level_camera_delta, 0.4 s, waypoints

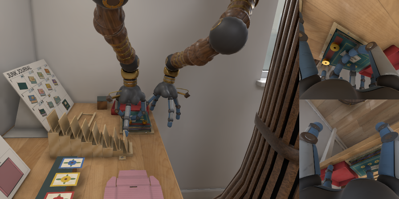R 80 403 1004, -16 99 -6, -91 -17 -37, 195, tips 0 -110 179, 110 0 179, 0 111 178, -110 0 179. L -64 397 909, 5 99 14, -100 3 8, 0, tips 0 12 161, 145 0 158, 0 -7 162, -145 0 158. Base. Camera 434, 2 30 95, 100 -6 0

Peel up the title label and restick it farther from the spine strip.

R502520500502500493493i501500500m499486504r500500500 L499504500500501498500t500488491i489500509m500516484r511500509 B501500500
